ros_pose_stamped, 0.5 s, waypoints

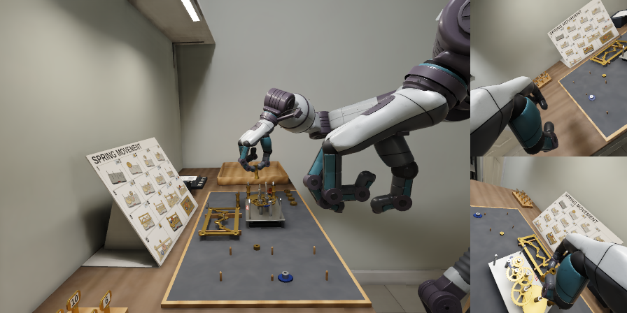R 756 -71 155, 0 -1 -100, 88 48 -1, 2, tips 24 41 133, 27 70 136, 9 56 78. L 638 473 211, -1 0 -100, -100 8 1, 19, tips 24 -31 133, 25 -85 135, 9 -55 93. Base. Camera 794 851 357, 3 -99 -16, -100 -2 -3
right_pose: {position: {x: 0.7563, y: -0.0715, z: 0.1550}, orientation: {x: 0.508, y: 0.861, z: -0.005, w: 0.003}}
right_gripper: {position: 0.0017}
right_thumb: {thumb_x: 0.0241, thumb_y: 0.0409, thumb_z: 0.1327}
right_index: {index_x: 0.0270, index_y: 0.0703, index_z: 0.1360}
right_middle: {middle_x: 0.0089, middle_y: 0.0558, middle_z: 0.0784}
left_pose: {position: {x: 0.6375, y: 0.4728, z: 0.2108}, orientation: {x: 0.677, y: -0.736, z: -0.003, w: 0.001}}
left_gripper: {position: 0.0186}
left_thumb: {thumb_x: 0.0240, thumb_y: -0.0311, thumb_z: 0.1331}
left_index: {index_x: 0.0253, index_y: -0.0855, index_z: 0.1350}
left_middle: {middle_x: 0.0089, middle_y: -0.0547, middle_z: 0.0925}
base: {forward: 0.0000, left: 0.0000, turn_left: 0.000}

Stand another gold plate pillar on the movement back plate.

right_pose: {position: {x: 0.7049, y: 0.0315, z: 0.1485}, orientation: {x: 0.355, y: 0.935, z: -0.001, w: 0.001}}
right_gripper: {position: 0.0003}
right_thumb: {thumb_x: 0.0251, thumb_y: 0.0466, thumb_z: 0.1306}
right_index: {index_x: 0.0283, index_y: 0.0628, index_z: 0.1320}
right_middle: {middle_x: 0.0089, middle_y: 0.0553, middle_z: 0.0787}
left_pose: {position: {x: 0.6373, y: 0.4728, z: 0.2109}, orientation: {x: 0.677, y: -0.736, z: -0.003, w: 0.001}}
left_gripper: {position: 0.0188}
left_thumb: {thumb_x: 0.0238, thumb_y: -0.0305, thumb_z: 0.1333}
left_index: {index_x: 0.0258, index_y: -0.0849, index_z: 0.1347}
left_middle: {middle_x: 0.0089, middle_y: -0.0545, middle_z: 0.0921}
base: {forward: 0.0000, left: 0.0001, turn_left: 0.000}
